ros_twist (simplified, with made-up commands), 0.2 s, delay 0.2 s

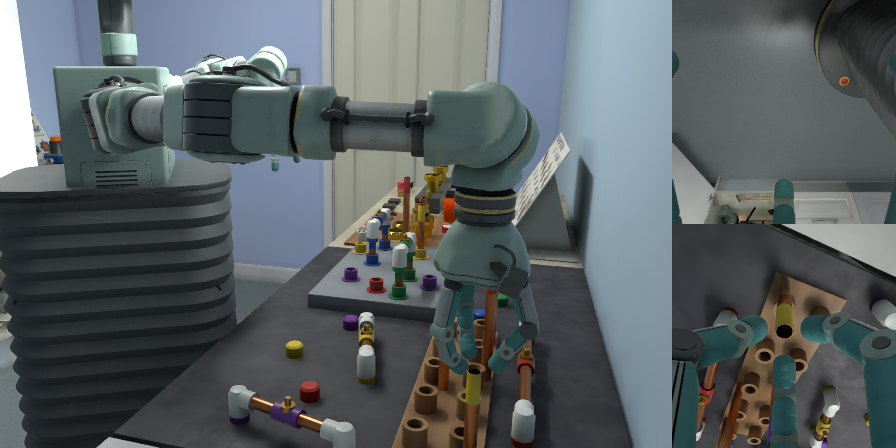R 445 -685 147, 0 0 -100, -79 62 0, 28, tips 0 -22 146, 19 11 146, -19 11 147. L 334 301 217, 0 0 -100, 0 -100 0, 142, tips 0 82 147, 71 -41 147, -71 -41 147. Base. Camera 181 -1216 441, 20 95 -25, 98 -21 0

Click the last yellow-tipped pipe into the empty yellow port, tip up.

right_twist: {linear: {x: -0.001, y: 0.001, z: -0.061}, angular: {x: 0.02, y: -0.01, z: -0.02}}
right_gripper: {position: 0.028}
right_thumb: {thumb_x: 0.000, thumb_y: 0.000, thumb_z: 0.000}
right_index: {index_x: 0.000, index_y: 0.000, index_z: 0.000}
right_middle: {middle_x: 0.000, middle_y: 0.000, middle_z: 0.000}
left_twist: {linear: {x: 0.000, y: 0.000, z: 0.000}, angular: {x: 0.00, y: 0.00, z: 0.00}}
left_gripper: {position: 0.142}
left_thumb: {thumb_x: 0.000, thumb_y: 0.000, thumb_z: 0.000}
left_index: {index_x: 0.000, index_y: 0.000, index_z: 0.000}
left_middle: {middle_x: 0.000, middle_y: 0.000, middle_z: 0.000}
cmd_vel: {linear: {x: 0.000, y: 0.000}, angular: {z: 0.00}}
